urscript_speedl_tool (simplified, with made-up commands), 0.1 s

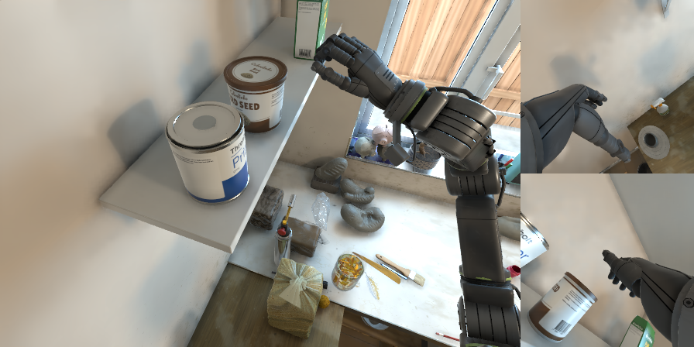R 91 222 402, -70 42 58, -38 -90 20, 0, tips 54 80 67, 19 68 88, 4 70 93, -11 66 88, -26 58 76. L -96 431 -91, 0 100 0, 93 0 -36, 81, tips 13 10 103, 18 -89 104, 3 -90 105, -11 -90 102, -24 -88 86. Camera 2019, -2 74 67, 100 3 0

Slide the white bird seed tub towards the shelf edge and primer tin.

halt
